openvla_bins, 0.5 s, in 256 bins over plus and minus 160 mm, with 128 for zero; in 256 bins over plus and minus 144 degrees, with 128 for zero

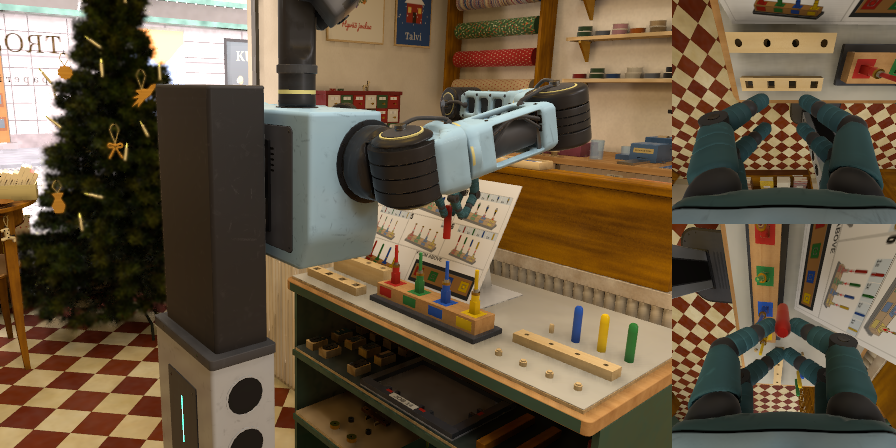R 250 -26 1220, -1 98 22, 73 -14 67, 11, tips 19 -15 131, 19 12 131, -19 5 128, -19 -7 129. L 15 -33 1407, -1 97 22, 61 18 -77, 30, tips 18 23 131, 19 -23 131, -19 -23 131, -19 23 131. Base. Camera 481, 1 -97 -23

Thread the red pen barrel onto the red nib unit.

72 118 172 128 91 119 0 128 125 129 128 132 130 128 133 131 128 124 130 128 128 128 128 128 128 69 128 128 128 128 128 128 128 128 128 128 128 128 128 128 128
